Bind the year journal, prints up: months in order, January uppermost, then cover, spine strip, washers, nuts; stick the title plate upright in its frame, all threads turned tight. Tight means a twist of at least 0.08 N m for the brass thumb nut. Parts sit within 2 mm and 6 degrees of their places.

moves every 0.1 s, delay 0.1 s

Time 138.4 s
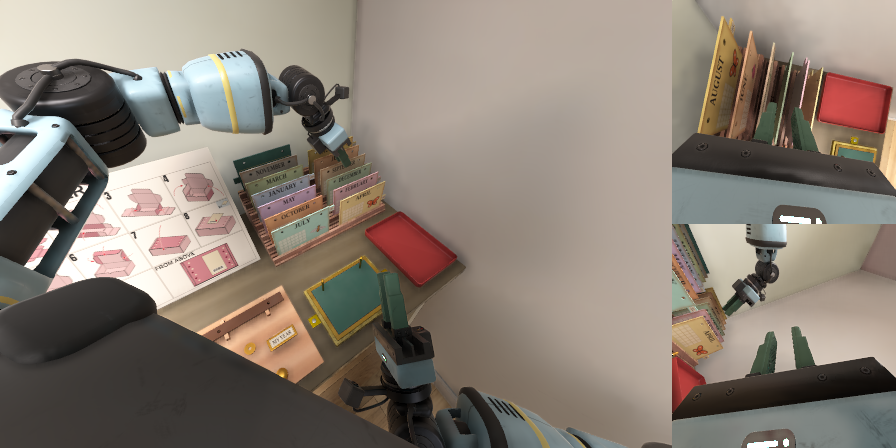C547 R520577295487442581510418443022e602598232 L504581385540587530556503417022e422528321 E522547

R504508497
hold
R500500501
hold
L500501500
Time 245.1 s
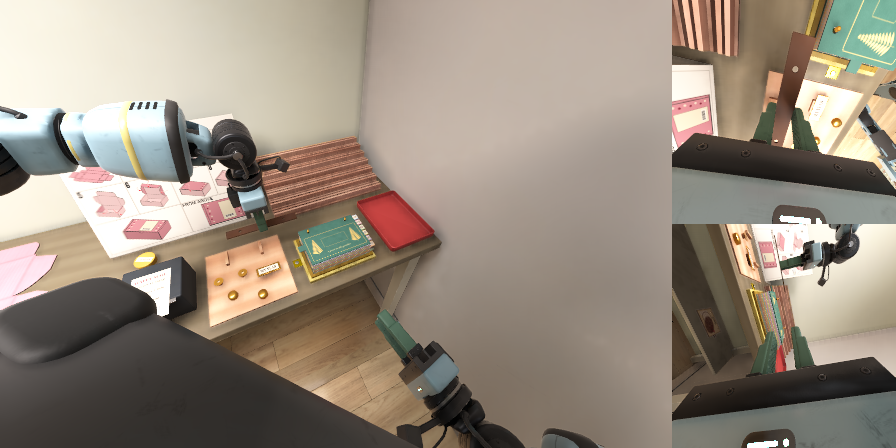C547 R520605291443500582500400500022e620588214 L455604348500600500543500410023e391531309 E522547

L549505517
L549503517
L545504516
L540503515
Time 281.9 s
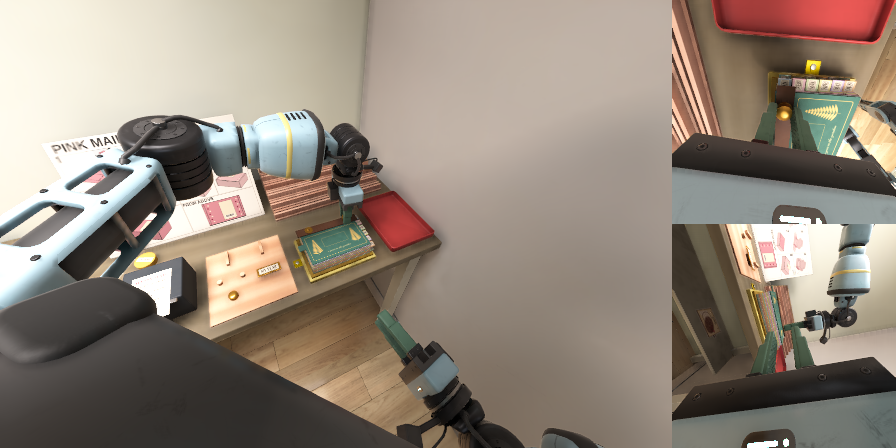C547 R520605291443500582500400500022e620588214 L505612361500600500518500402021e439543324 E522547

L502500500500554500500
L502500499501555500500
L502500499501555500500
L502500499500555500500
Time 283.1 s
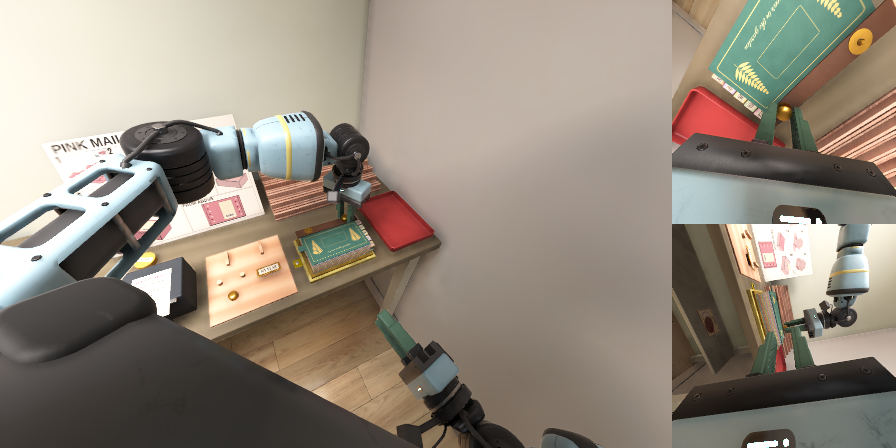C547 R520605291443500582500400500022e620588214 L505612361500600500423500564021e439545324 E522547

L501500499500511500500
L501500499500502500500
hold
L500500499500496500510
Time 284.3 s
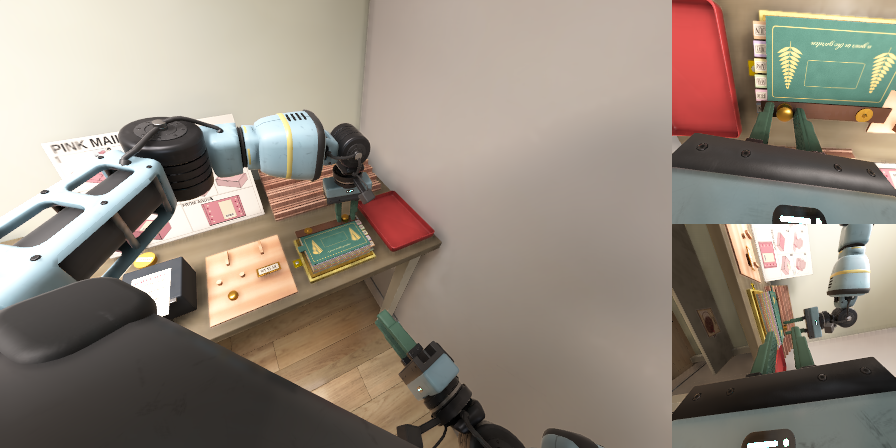C547 R520605291443500582500400500022e620588214 L506611361500600500407500464029e439544324 E522547

L500500500500445499500
L500500500500446500500
L500500500500446500500
L500500500500446500500e499496499
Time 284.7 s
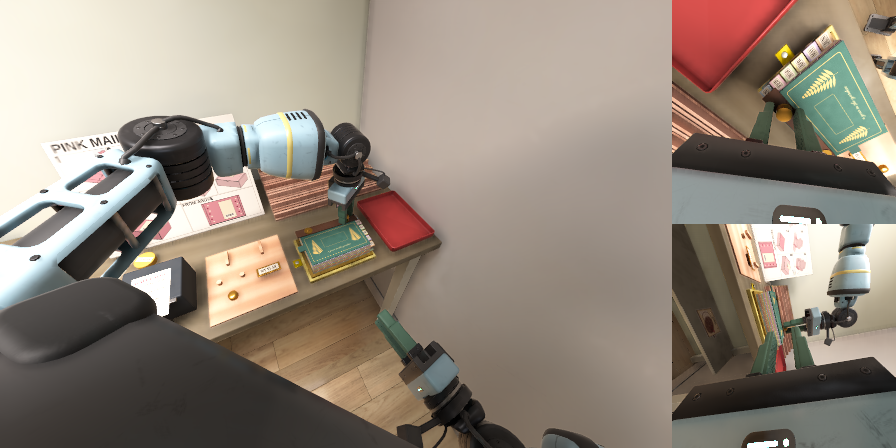C547 R520605291443500582500400500022e620588214 L506611361500600500462500407029e439543324 E522547

L500500500500445499500
L500500500500445499500
L500500500500445500500
L500500500500446500500
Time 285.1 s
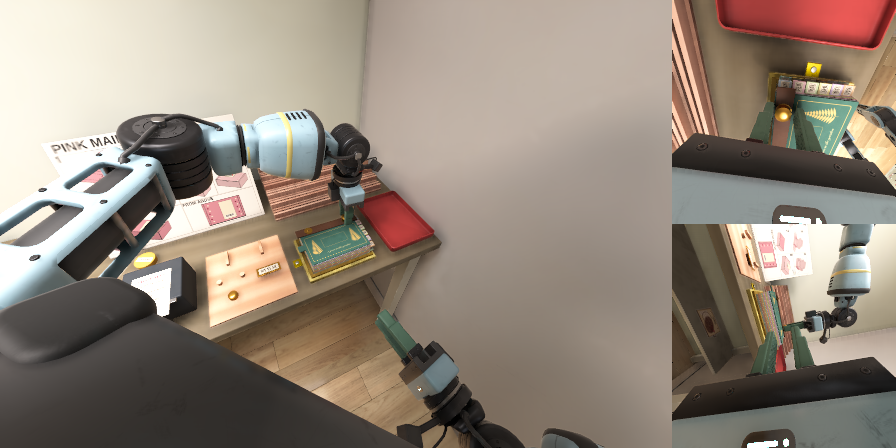C547 R520605291443500582500400500022e620588214 L506611361500600500542500409029e439543324 E522547

L500500500500446500500e502495500
L500500500500445499500
L500499500500445499500
L499501500500446500500
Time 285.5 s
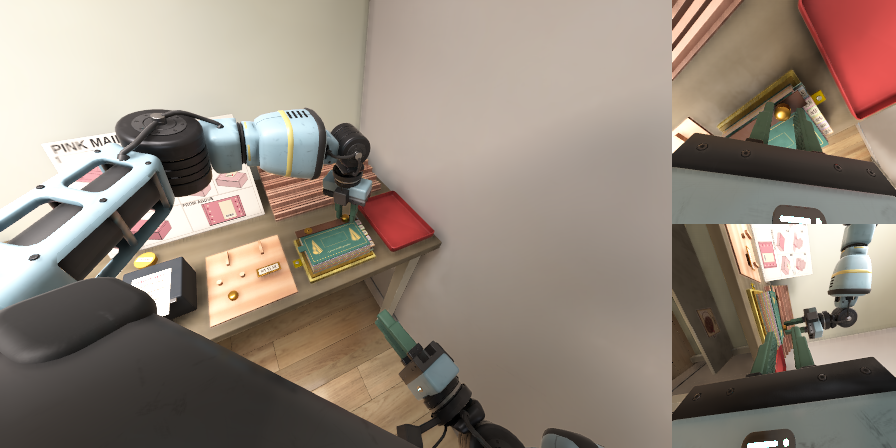C547 R520605291443500582500400500022e620588214 L506611361500600500595500469029e440541324 E522547

L500501500500446500500
L500500500500446500500
L500500500500446500500
L500500500500445500500e500495499
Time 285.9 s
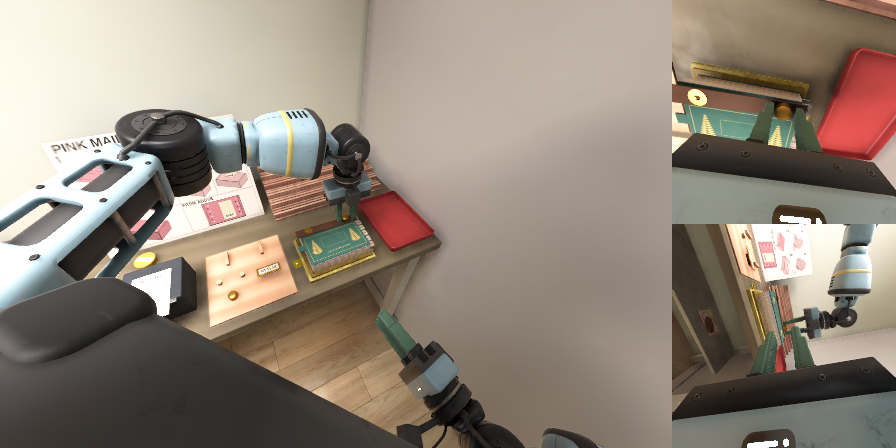C547 R520605291443500582500400500022e620588214 L505611361500600500588500548029e440541324 E522547

L500500500500445499500
L500499500500446499500
L500500500499446500500
L500500500499453500471
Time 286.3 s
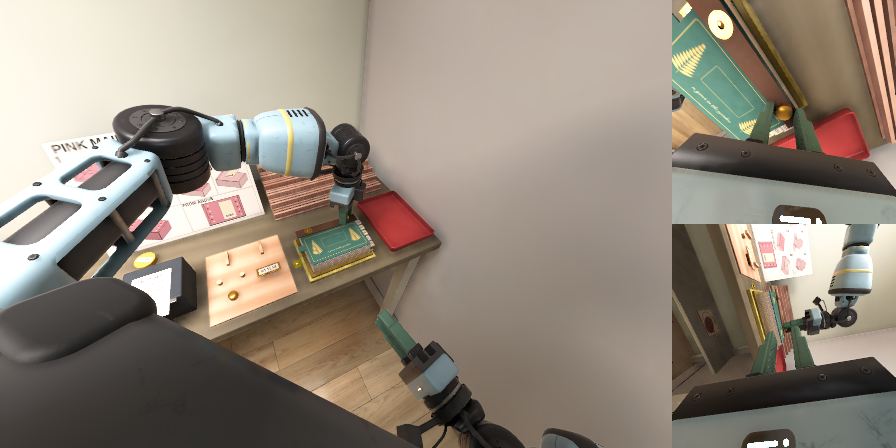C547 R520605291443500582500400500022e620588214 L506611361500600500525500597029e440540324 E522547

L500501500500491500500
L500500500500531500500
L500500499500550500500e500499500
L500500500500554500500
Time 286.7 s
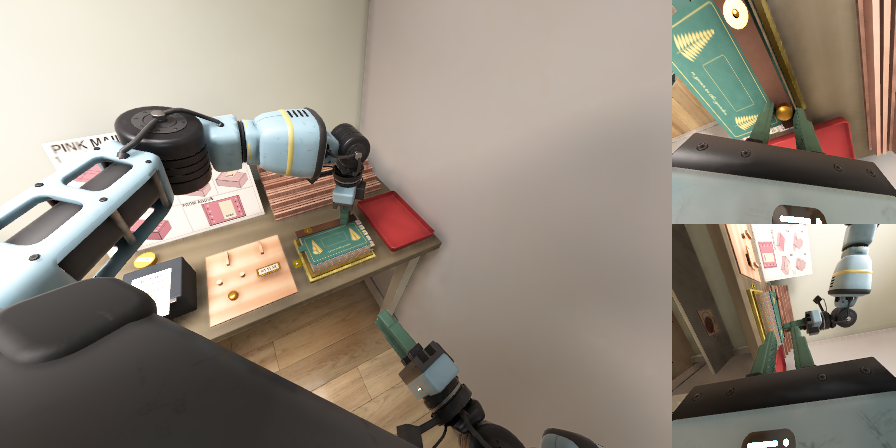C547 R520605291443500582500400500022e620588214 L506612361500600500529500596029e440540324 E522547

L500500500500555500500
L500501500500555500500
L500500500501554500500
L501500500501554500500
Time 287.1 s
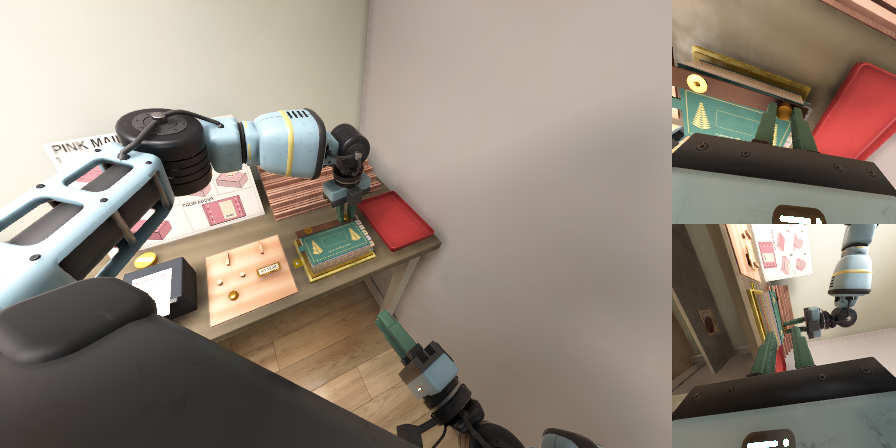C547 R520605291443500582500400500022e620588214 L505612361500600500590500544021e440541324 E522547

L501500501500555500500
L501500501500555500500
L501500501500554500500
L501500500500554500500
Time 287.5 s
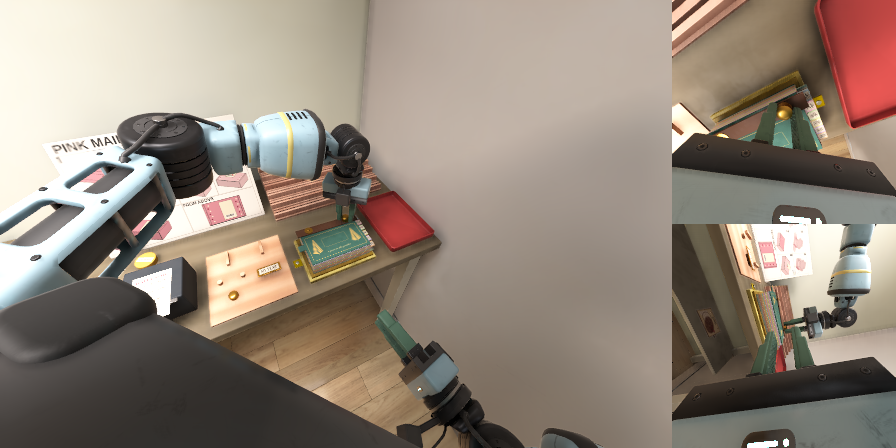C547 R520605291443500582500400500022e620588214 L505612361500600500593500464021e440542324 E522547

L501500500500555500500e500499500
L502500500500555500500
L502500500500554500500
L502500500500554500500
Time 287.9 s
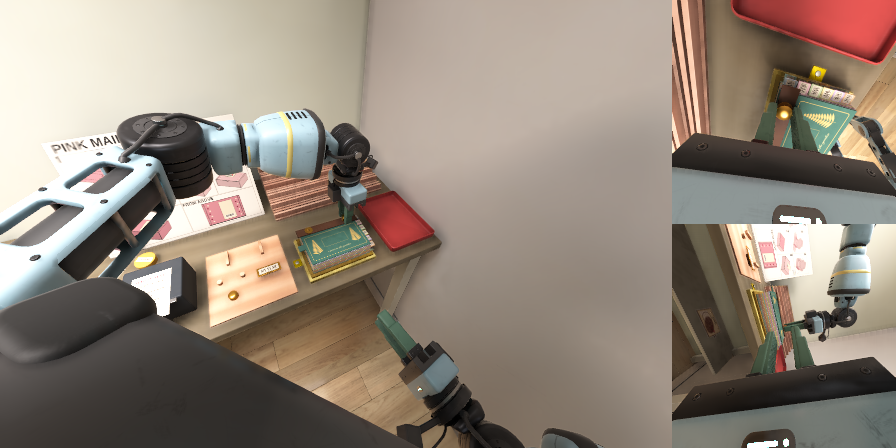C547 R520605291443500582500400500022e620588214 L505611361499600500529500404021e440543324 E522547

L502500500500555499500
L502500500500555499500
L502500499500554500500
L502500499500555500500
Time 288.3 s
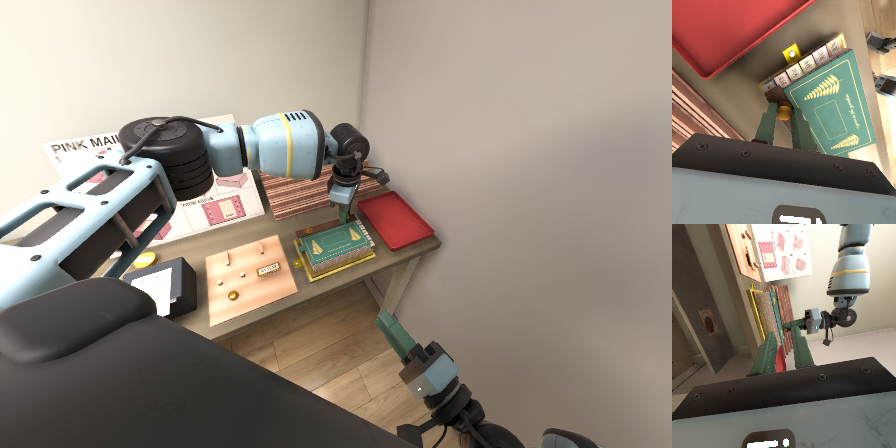C547 R520605291443500582500400500022e620588214 L505612361500600500459500409021e439544324 E522547

L502500499500555500500e501498500
L502500499500555500500
L502500499500555500500
L502500499500554500500
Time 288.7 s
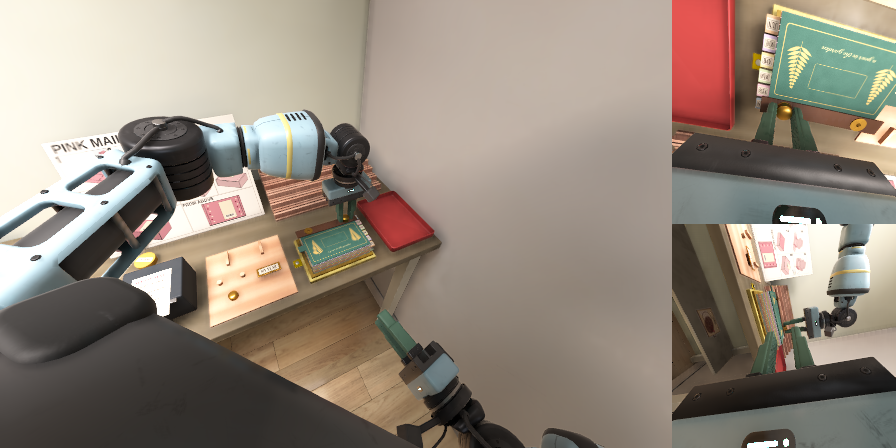C547 R520605291443500582500400500022e620588214 L505612361500600501405500468021e439544324 E522547

L501500499500554500500
L501500499500555500500
L501500499500555501500
L501500499500551501500
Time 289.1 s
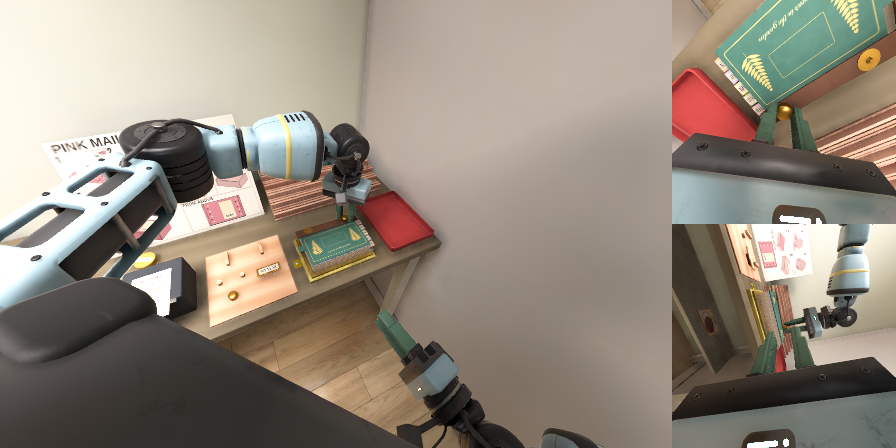C547 R520605291443501582500400500022e620588214 L505612361500600501412500548021e439545324 E522547

L501500499500531500500
L500500499500511500500
hold
hold
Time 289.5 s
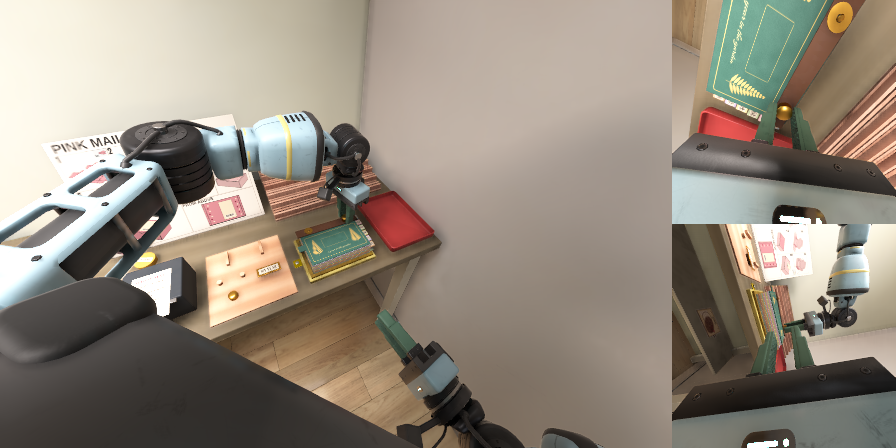C547 R520605291443500582500400500022e620588214 L506612361500600500436500577021e439545324 E522547

L500500499500477500510
L500500499499454500508e501497500
L500500500500446500500
L500500501500446500500
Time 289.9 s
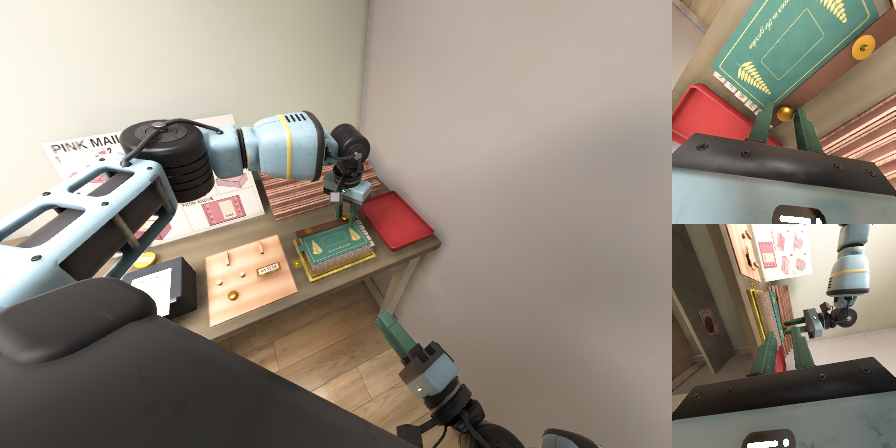C547 R520605291443500582500400500022e620588214 L506611361500600500410500543029e439544324 E522547

L500500500500446499500
L500500500500445499500
L500500500500445500500e502495500
L500500500500446500500
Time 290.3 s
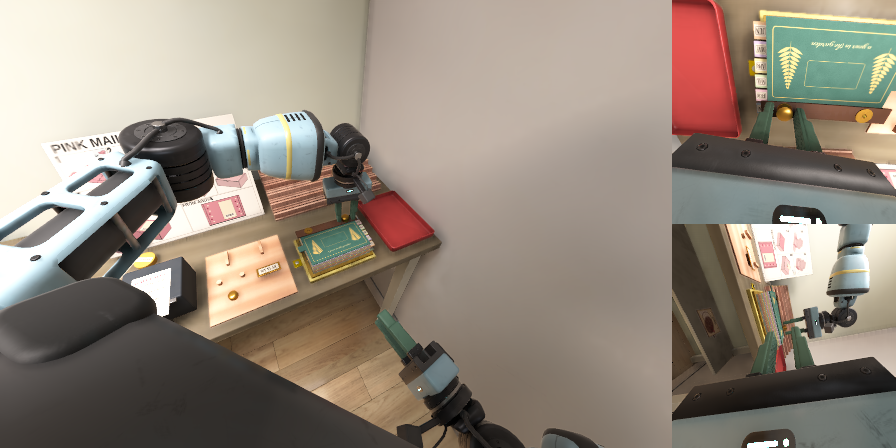C547 R520605291443500582500400500022e620588214 L506612361500600500407500464029e439544324 E522547

L500500500500446500500
L499501500500446499500
L500500500500445499500
L500500500500445500500
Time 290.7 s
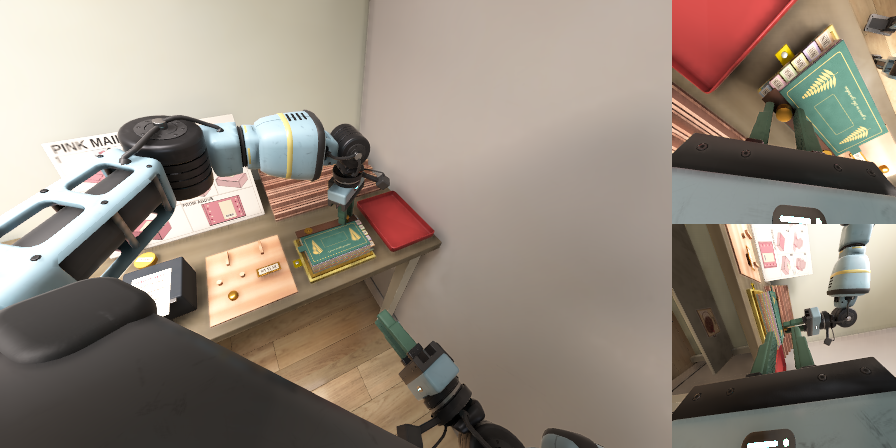C547 R520605291443500582500400500022e620588214 L506612361500600500472500404029e439543324 E522547

L500500500500446500500
L500500500500446500500
L500500500500446500500e502495500
L500500500500446500500
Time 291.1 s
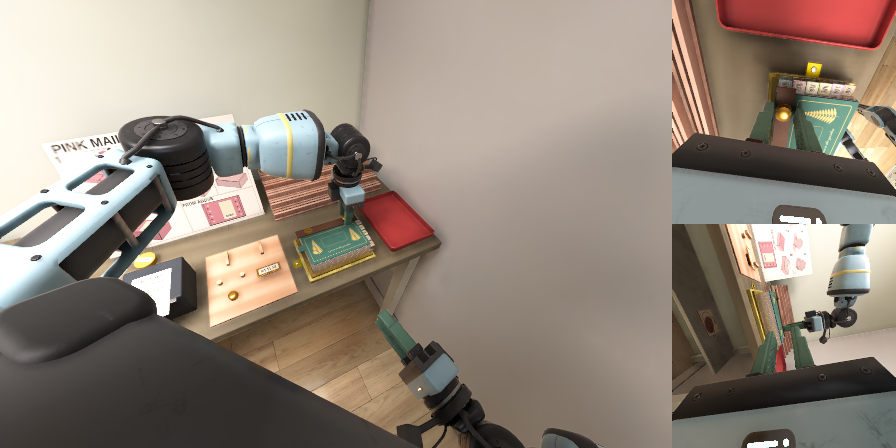C547 R520605291443500582500400500022e620588214 L506612361500600500542500409029e439543324 E522547

L500500500500445499500
L500500500500445499500
L500500500500446500500
L500500500500446500500
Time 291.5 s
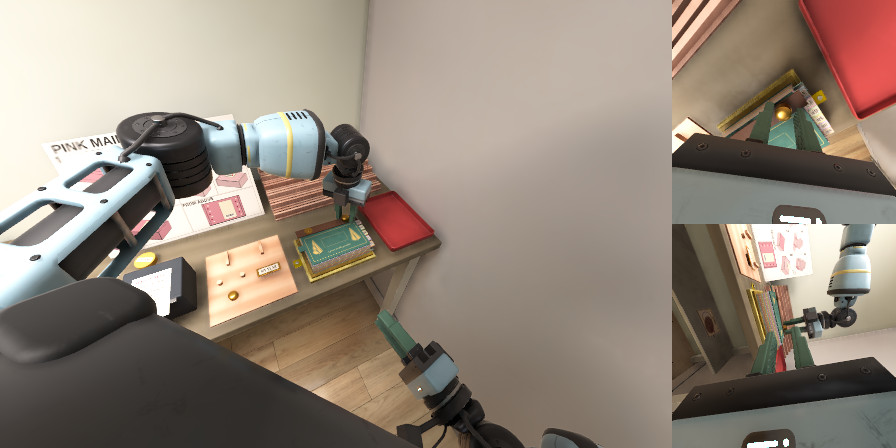C547 R520605291443500582500400500022e620588214 L506612361500600500595500469029e439542324 E522547

L500500500500446500500
L500500500500446500500e502494500
L500500500500445500500
L500500500500445500500
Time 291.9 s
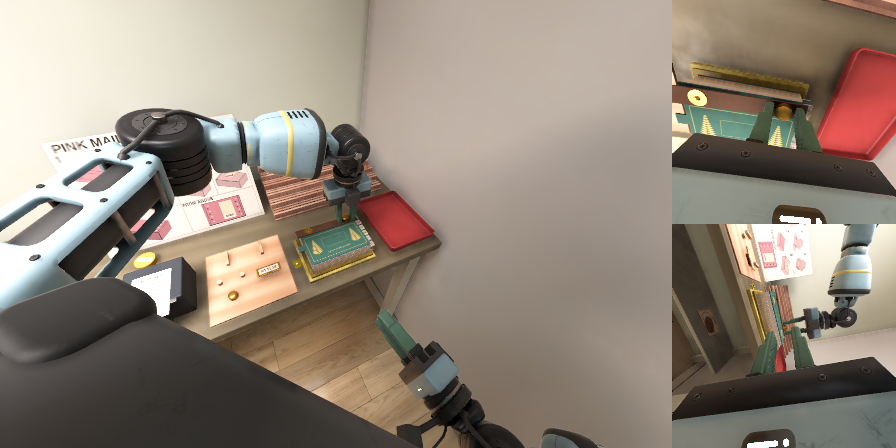C547 R520605291443500582500400500022e620588214 L506612361500600500588500548029e440541324 E522547

L500500500500446500500
L500500500500446500500
L500500500500445499500
L500500500500453499471
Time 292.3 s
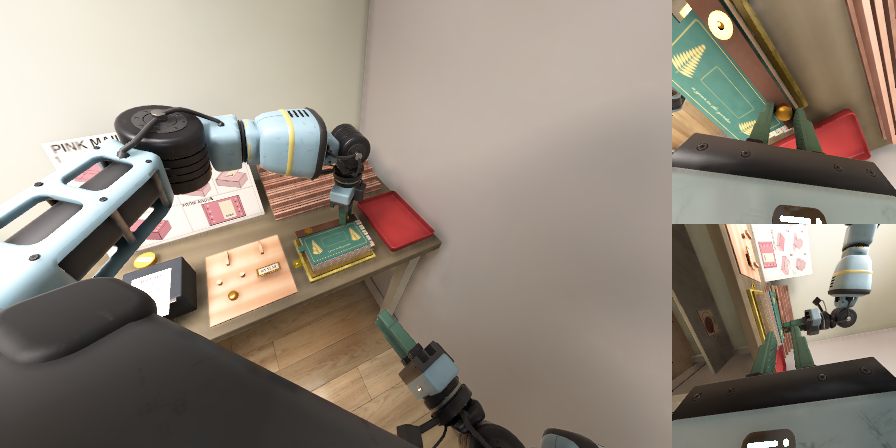C547 R520605291443500582500400500022e620588214 L506612361500600500525500597029e440540324 E522547

L500500500500491500500
L500500500500532501500
L500500500500551501500
L500500500500554500500
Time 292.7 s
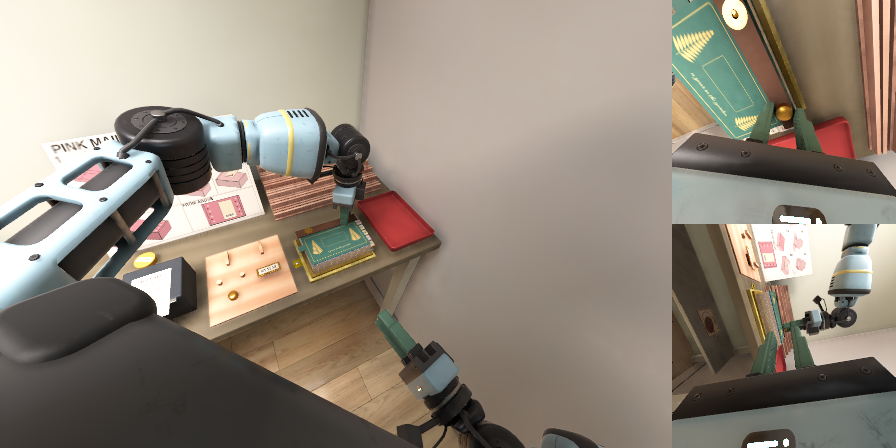C547 R520605291443500582500400500022e620588214 L505612361500600500530500595024e440540324 E522547

L500500500500554500500e500499500
L500500500500554500500
L500500500500554500500
L501500500500555500500
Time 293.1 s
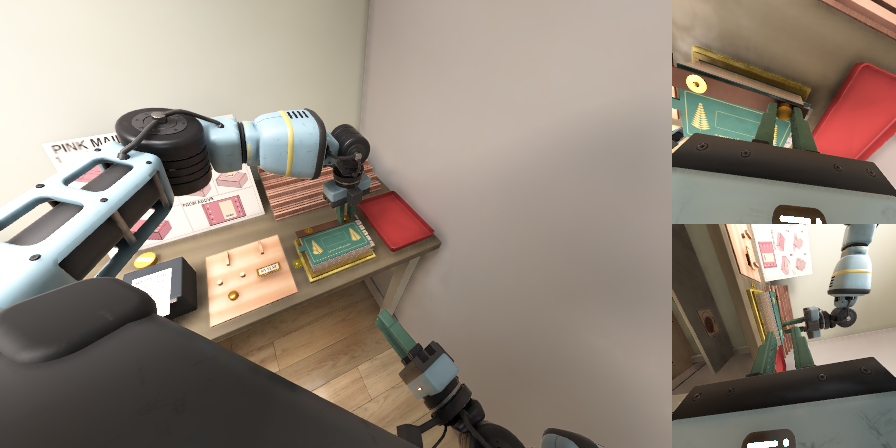C547 R520605291443500582500400500022e620588214 L505612361500600500590500544021e440541324 E522547

L501500501500555500500
L501500501500555500500
L501500501501554500500
L501500501501554500500
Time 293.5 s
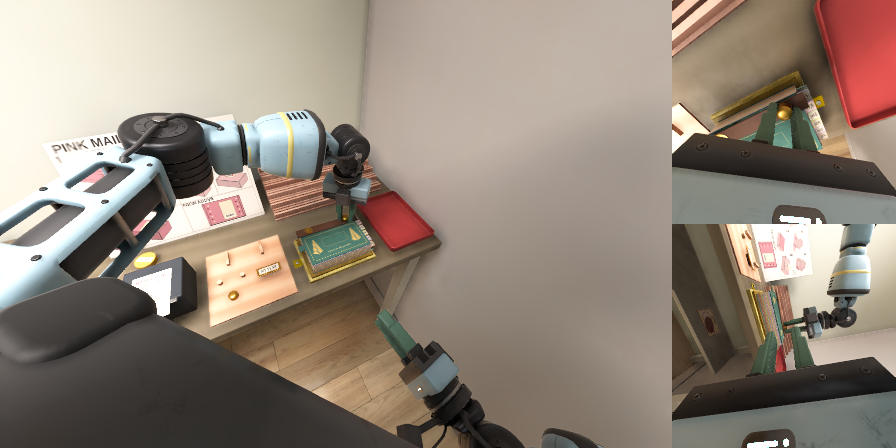C547 R520605291443500582500400500022e620588214 L505612361500600500593500464021e440542324 E522547

L501500500500554500500
L501500500500555500500
L501500500500555500500e500498500
L502500500500554500500
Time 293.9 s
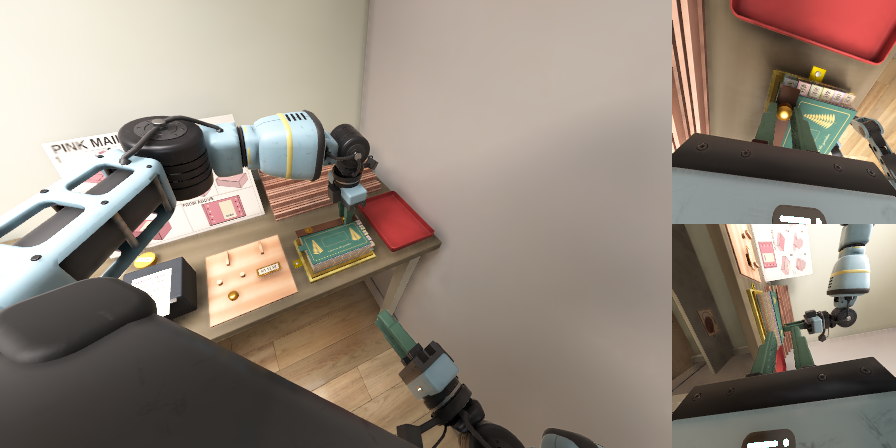C547 R520605291443500582500400500022e620588214 L505612361500600500538500407020e439543324 E522547

L502500500500554500500
L502500500500555500500
L502500499500555500500
L502500499500555500500
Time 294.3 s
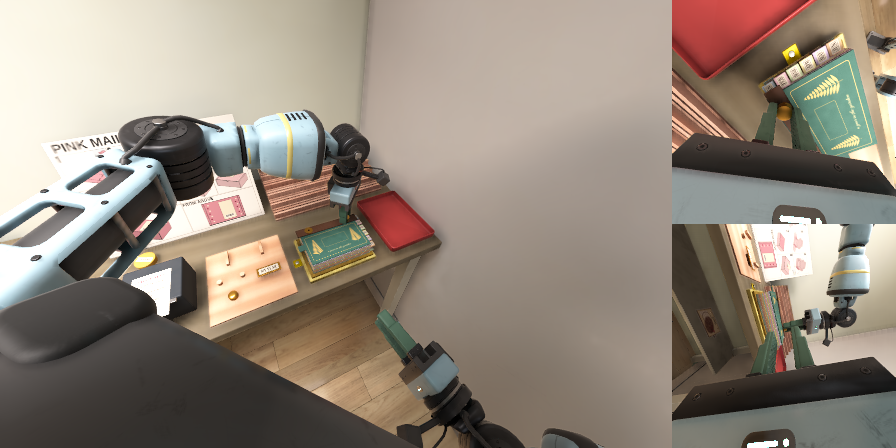C547 R520605291443500582500400500022e620588214 L505612361500600500458500409020e439543324 E522547

L502500499500555500500
L502500499500554500500
L502500499500554500500
L502500499499555500500
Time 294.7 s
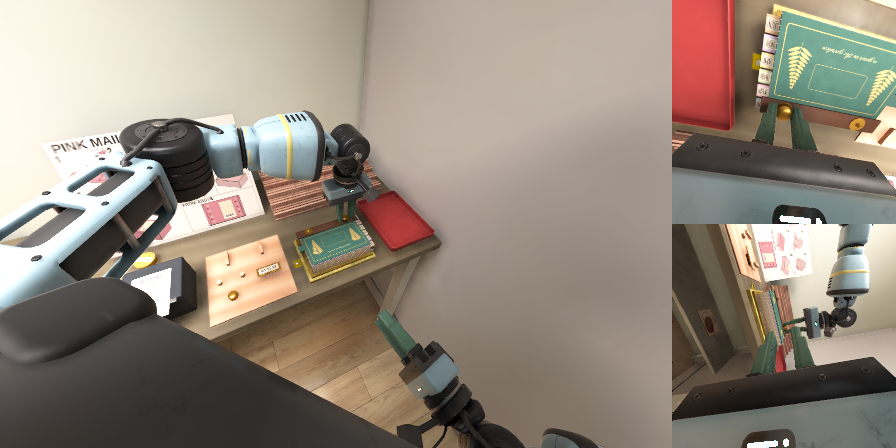C547 R520605291443500582500400500022e620588214 L505612361500600501405500468020e439544324 E522547

L501500499499555500500e501498500
L501500499500555500500
L501500499500555500500
L501500499500551500500
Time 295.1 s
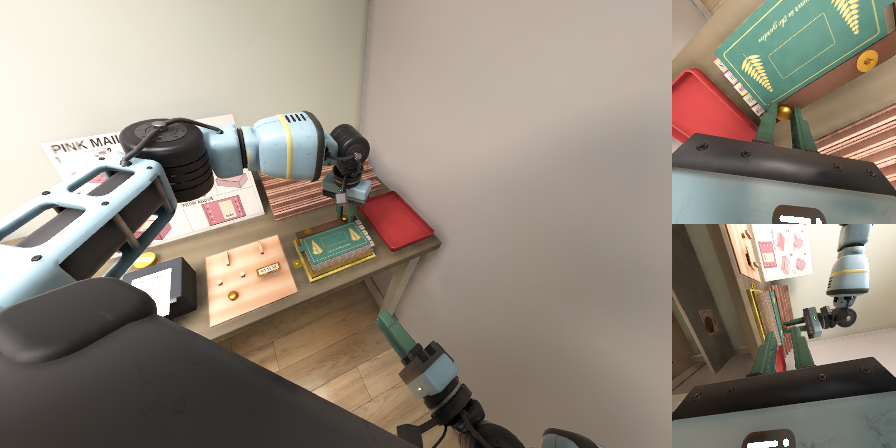C547 R520605291443500582500400500022e620588214 L505612361500600500412500547020e439544324 E522547

L501500500500532500500
L501500500500512500500
hold
hold
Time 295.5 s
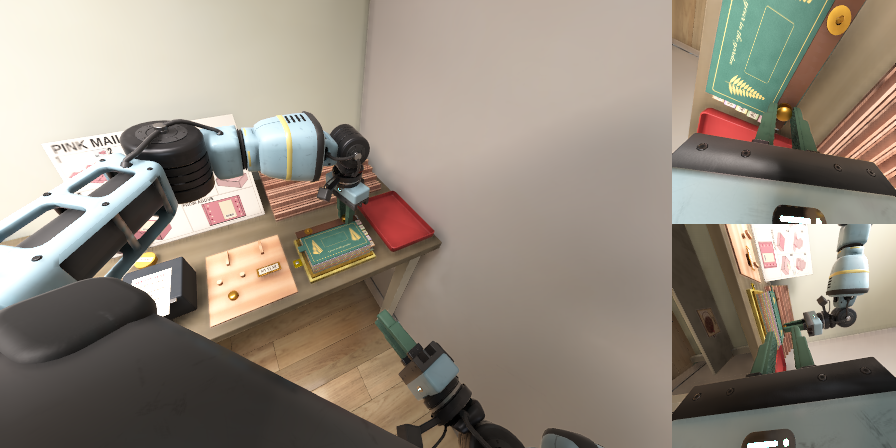C547 R520605291443500582500400500022e620588214 L505612361500600500436500577020e439545324 E522547

L501500500500500500510
hold
hold
hold
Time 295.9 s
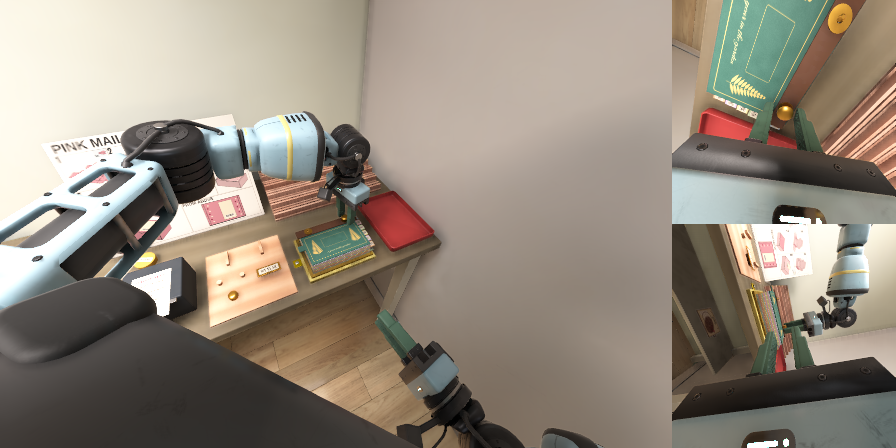C547 R520605291443500582500400500022e620588214 L506612361500600500436500577030e439545324 E522547

L500498500
L500491500
L500483500
L499480500
L500481500500497500500
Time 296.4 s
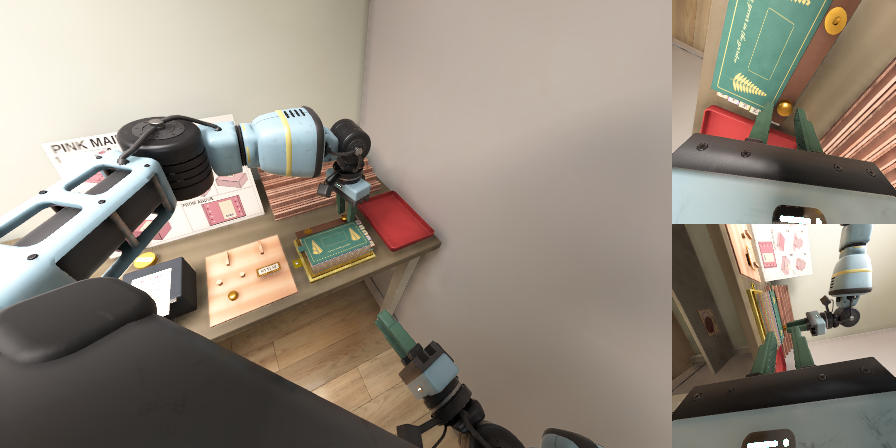C547 R520605291443500582500400500022e620588214 L506608361500600500436500577030e439543324 E522547

L500488500500479500500
L500496500500460500500
L500501500500451500500e499496499
L500501500500450500500
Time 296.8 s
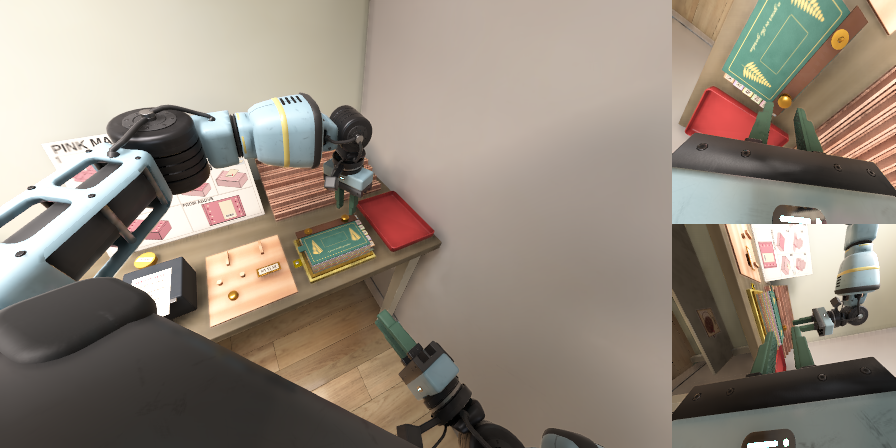C547 R520605291443500582500400500022e620588214 L506603361500600500416500554030e438540324 E522547

L500500500500450499500
L500500500500450499500
L500500500500450500500
L500500500500449500500
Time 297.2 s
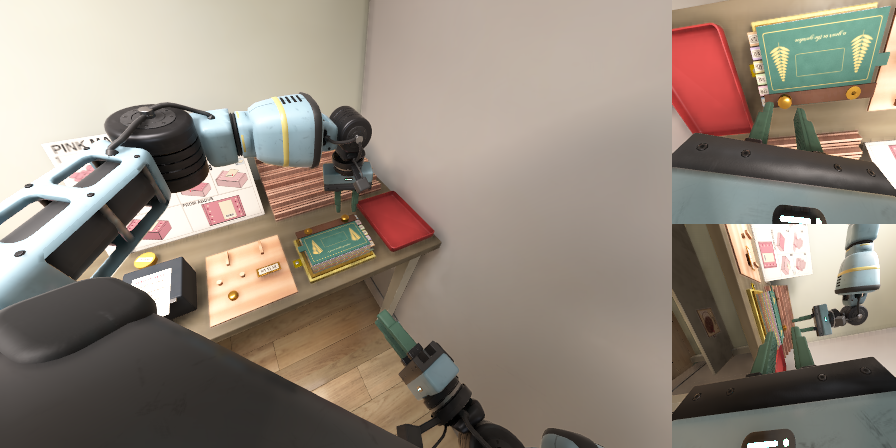C547 R520605291443500582500400500022e620588214 L506603361500600500402500482030e438540324 E522547

L500500500500449500500e501497500
L500500500500450499500
L500500500500450499500
L500500500500450500500
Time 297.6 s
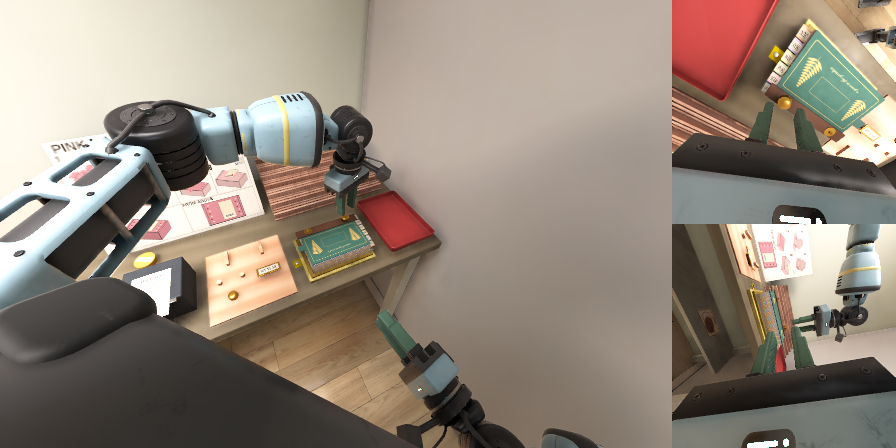C547 R520605291443500582500400500022e620588214 L506603361500600500441500419030e439539324 E522547

L500500500500450500500e502496500
L500500500500450500500
L500500500500449499500
L500500500500449499500
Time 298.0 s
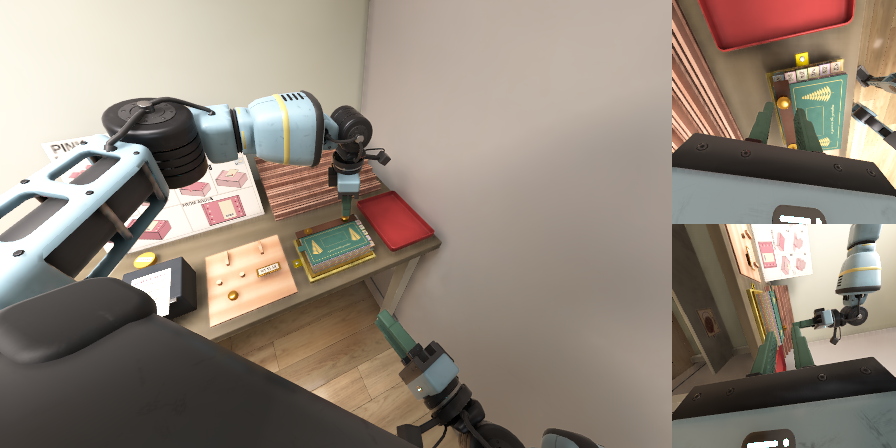C547 R520605291443500582500400500022e620588214 L505603361500600500512500401030e439538324 E522547

L500500500500450500500
L500500500500450500500e502496500
L500500500500450500500
L500500500500450500500
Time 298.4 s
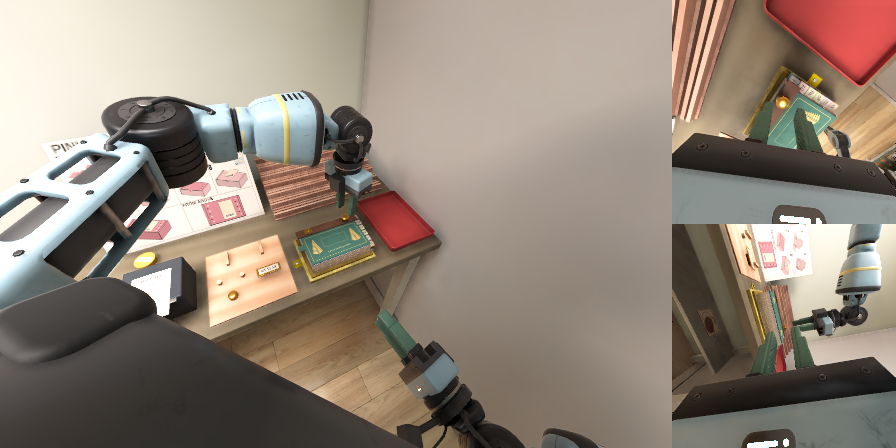C547 R520605291443500582500400500022e620588214 L506603361500600500577500436030e439537324 E522547

L500500500500450500500
L499500499500453500500
L495500496500468500500e492494499
L488500492500485500500
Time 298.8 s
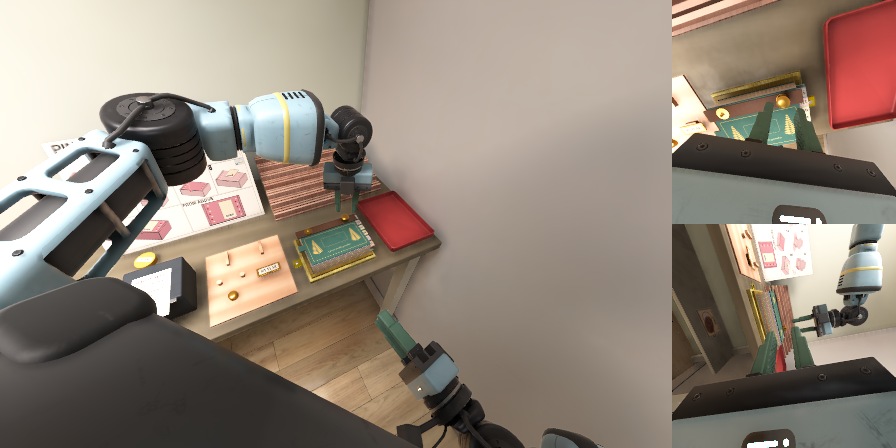C547 R520605291443500582500400500022e620588214 L506603361500600500600500505030e439536324 E522547

L479499485500490500500
L470500478500488500500
L463500473500486500500
L459499470500484500500
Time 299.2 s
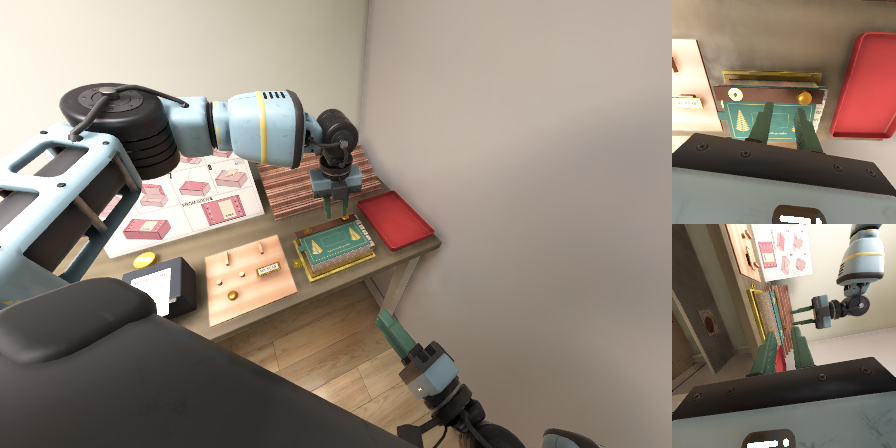C547 R520605291443500582500400500022e620588214 L497603354500600500596500526030e428533323 E522547

L458500469500483500500
L458500470500483500500e454496486
L458500469499483500500e455497483
L458499469499483500500e456499479
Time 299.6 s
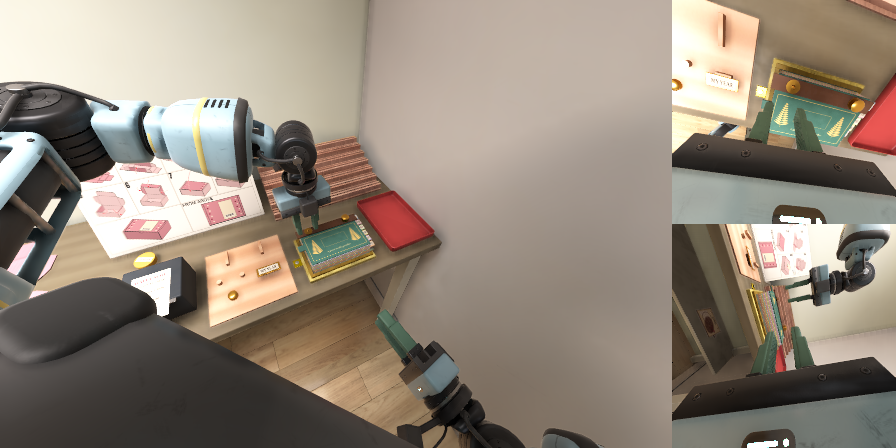C547 R520605291443500582500400500022e620588214 L479603341500600501587499549030e407532318 E522547

L458500469499483500500e457503477
L458501470500483500500e456505473
L458502470500483500500e458507470
L460505471499483500500
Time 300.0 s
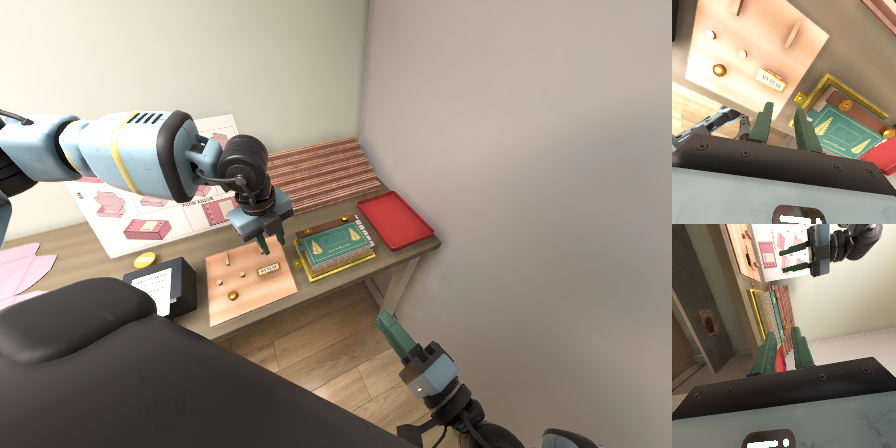C547 R520605291443500582500400500022e620588214 L461603327501600501571499570030e388532307 E522547

L464513474499483500500
L469522477499482501500
L475527481500483501500
L480527485500485500500
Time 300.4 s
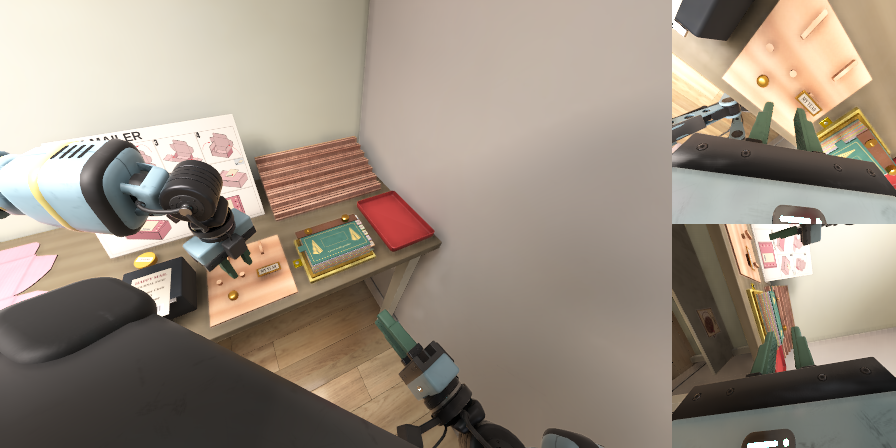C547 R520605291443500582500400500022e620588214 L445609316500600500550500586030e373538294 E522547

L486521489500489500500
L491513494500494500500
L496506497500497500500
L499502499
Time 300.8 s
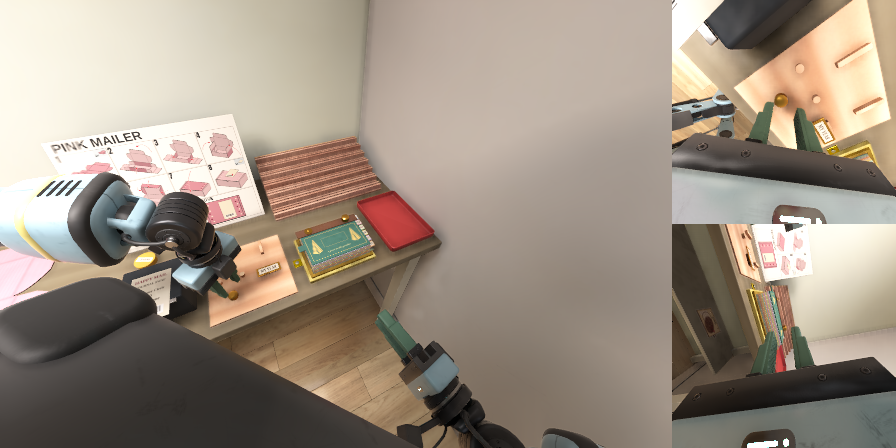C547 R520605291443500582500400500022e620588214 L439618311500600500535499594030e368542288 E522547

hold
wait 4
L500500501
hold
hold
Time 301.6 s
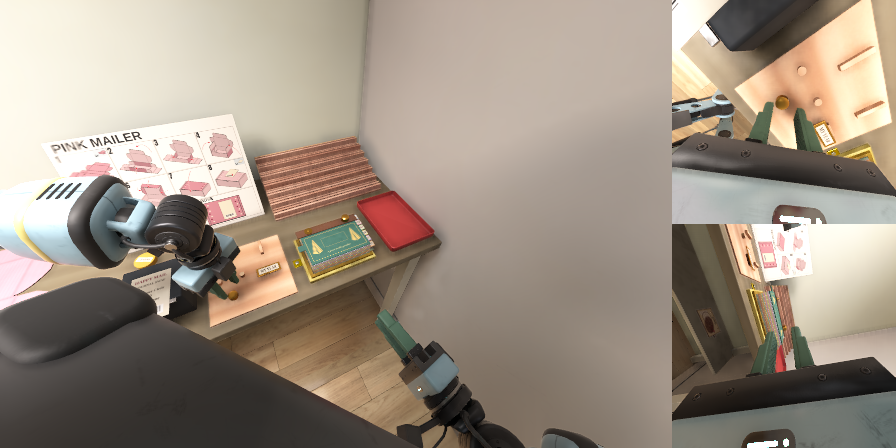C547 R520605291443500582500400500022e620588214 L438618310500600500534500594030e368542287 E522547

hold
L500506499
L501512499
L501516499
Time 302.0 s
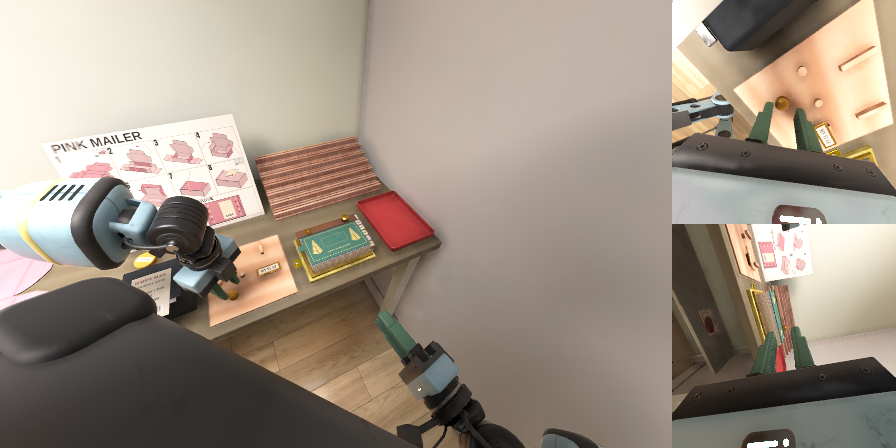C547 R520605291443500582500400500022e620588214 L438620310500600500534500594030e368543288 E522547

L501516499
L500514499
L500510500
L500506500
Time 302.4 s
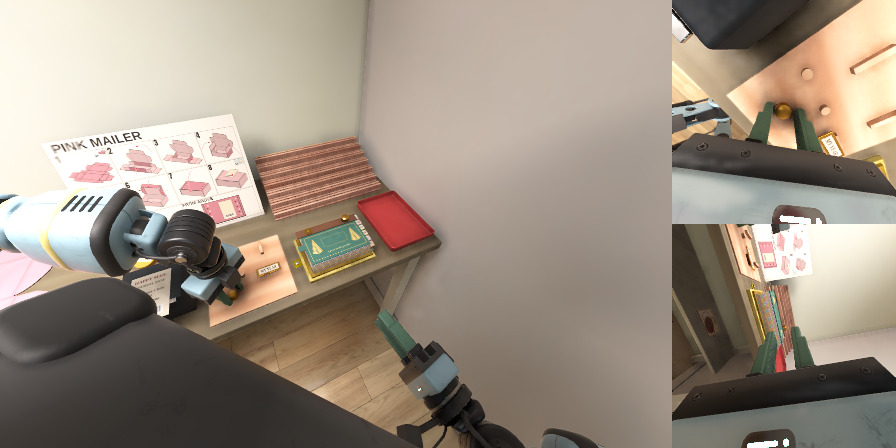C547 R520605291443500582500400500022e620588214 L438627310500600500534500594030e369544290 E522547

hold
hold
L500501500500500500470
L500500500
hold
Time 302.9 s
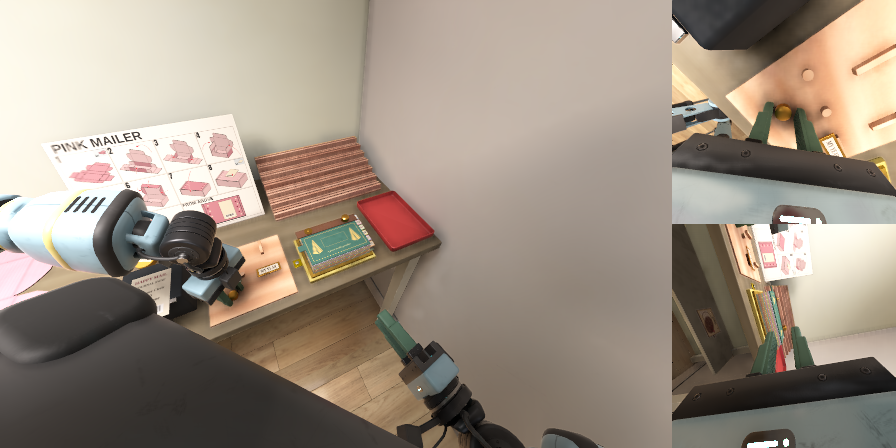C547 R520605291443500582500400500022e620588214 L438627310500600500534500594028e369544290 E522547

hold
L500499500
hold
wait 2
L500493500
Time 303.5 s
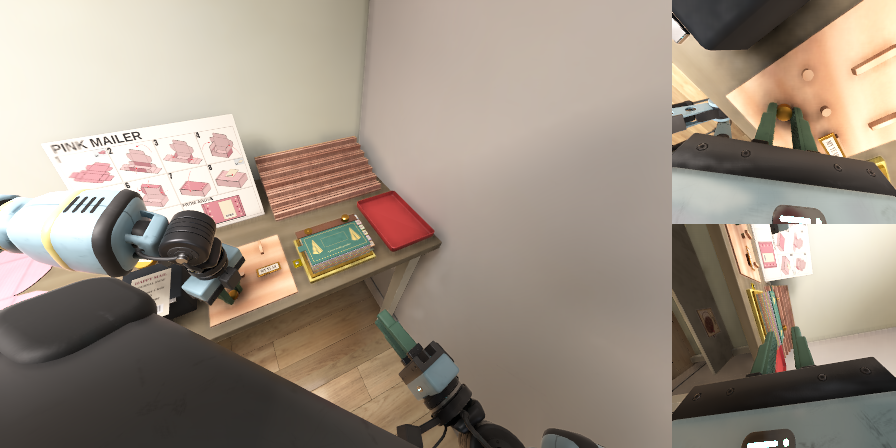C547 R520605291443500582500400500022e620588214 L438627310500600500534500594021e369544290 E522547

L501484501
L505471505500498500500
L511460509500496500500
L519457515500494500500
